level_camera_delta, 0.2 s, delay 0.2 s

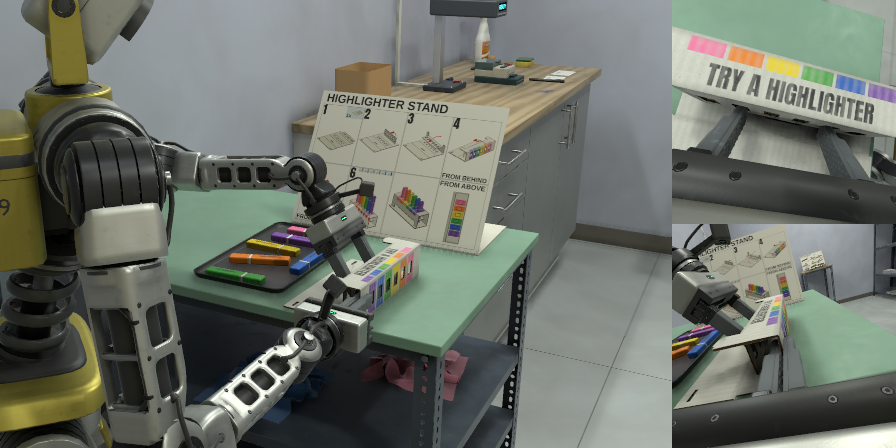R 45 546 1202, 48 0 88, 88 3 -48, 2. L 50 556 1322, 48 84 -26, -47 -1 -88, 80. Base. Camera 1434, 0 33 94, 100 -1 0

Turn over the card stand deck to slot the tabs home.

R499502501500499500498 L497501501501500501501 B500500500
